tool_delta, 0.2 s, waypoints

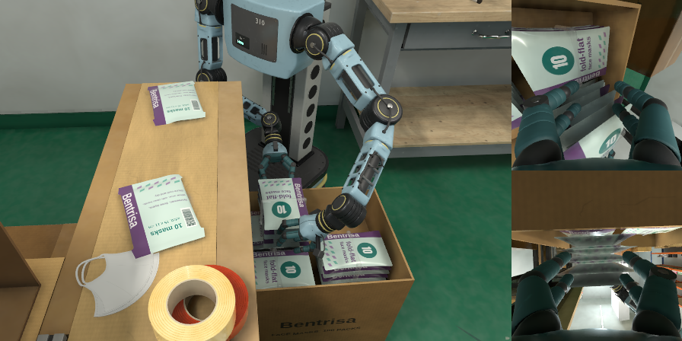R 81 921 964, 9 40 -91, 100 -2 9, 70, tips 19 -43 131, 19 43 131, -19 43 131, -19 -44 131. L 102 912 708, -61 78 17, -79 -60 -7, 47, tips 19 32 131, 19 -32 131, -19 -32 131, -19 32 131. Camera 1397, 0 67 74, 100 -1 0

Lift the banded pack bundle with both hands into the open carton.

R500499506500500500501t500500500i500500500m500492500r500509500 L497497504500499500499t500500500i500500501m500499500r500502500
